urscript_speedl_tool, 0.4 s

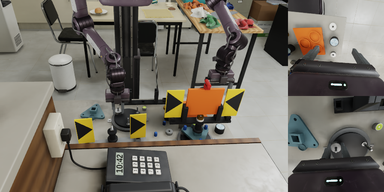R -108 726 880, 0 100 0, 100 0 9, 30. L 387 651 958, 0 100 0, 100 0 7, 110. Base. Camera 764, 2 58 81, 100 -3 0

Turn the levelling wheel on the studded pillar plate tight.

speedl(in_tool([0.001, 0.000, 0.000, 0.00, 0.01, 1.54]), a=5) # right
rq_move(254) # right
speedl(in_tool([0.000, 0.000, 0.000, 0.00, 0.00, 0.00]), a=5) # left
rq_move(0) # left
set_base([0.000, 0.000, 0.000])
